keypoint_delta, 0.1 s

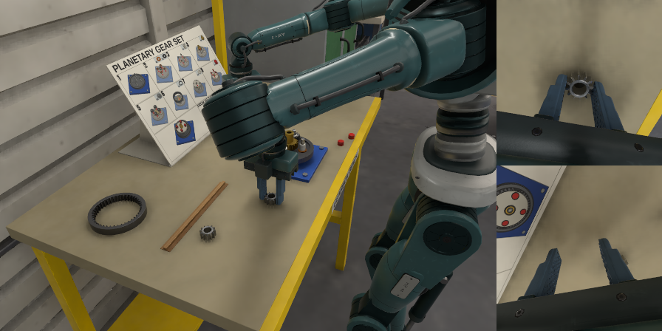R -39 519 1096, 0 100 0, 95 0 33, 50. L 30 545 692, 0 100 0, 87 0 -49, 32. Base. Camera 563, -2 55 83, 100 4 0

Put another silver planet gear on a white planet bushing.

R500500500 L500499500491500505509500495 B500500500
